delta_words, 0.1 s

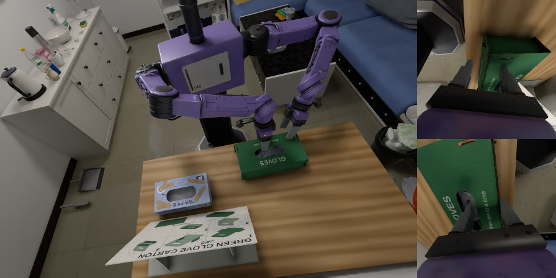R 94 719 431, 1 100 -8, -14 8 99, 58. L 205 721 477, -31 92 -23, 12 -20 -97, 60. Base. Camera 818, -16 82 54, 98 20 0

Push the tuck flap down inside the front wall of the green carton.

R up 13 L down 9 away 1 tipaway 0 close 1 B500500500
